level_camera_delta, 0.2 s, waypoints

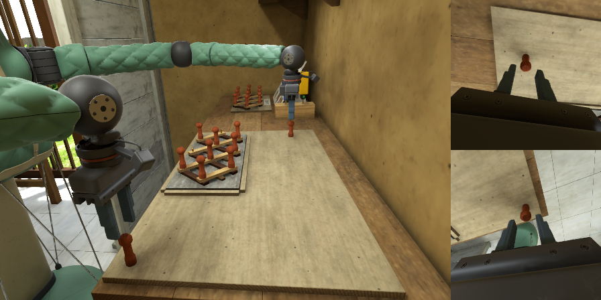R -202 282 388, 0 100 0, -24 0 -97, 38. L 237 282 1021, 0 100 0, -24 0 -97, 38. Camera 387, -3 37 93, 100 7 0

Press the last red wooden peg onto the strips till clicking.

R501500500 L500500500
